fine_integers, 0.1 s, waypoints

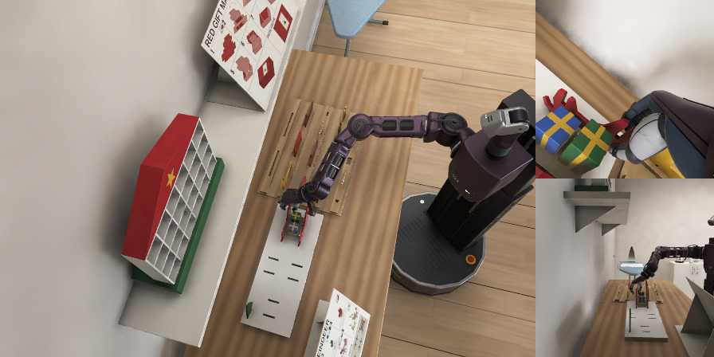R 654 -311 93, 11 2 -99, 72 -69 7, 23, tips 12 21 105, 17 57 105, 4 57 105, -10 58 103, -23 59 92. Base. Camera 953 283 1794, -16 -40 -90, -85 52 -8
65376,-31111,9333,28556,12227,1723,2301,1182,2136,10466,1730,5672,10540,355,5722,10480,-1041,5801,10256,-2328,5927,9153,0,0,0

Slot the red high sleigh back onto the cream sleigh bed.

65282,-31074,10980,28596,12238,1877,2251,1277,2143,10495,1735,5703,10541,349,5737,10481,-1044,5852,10259,-2315,5985,9177,-24,26,-1
